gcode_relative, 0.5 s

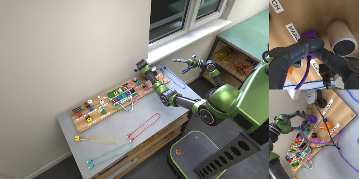R 562 -69 1026, 68 37 -63, -44 -47 -76, 126, tips 0 -75 146, 12 74 146, -12 74 146. L 754 115 856, -10 -21 -97, 89 -45 1, 0, tips 0 5 142, 12 5 140, -12 -18 147. Base. Camera -42 768 1995, 51 -33 -79, -57 -82 -2

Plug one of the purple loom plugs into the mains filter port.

T2 G91 G1 X0.3 Y2.9 Z-1.0 A-4.8 B-0.1 C0.0 S0.0
M100 (base) 0.0 -0.1 -0.1
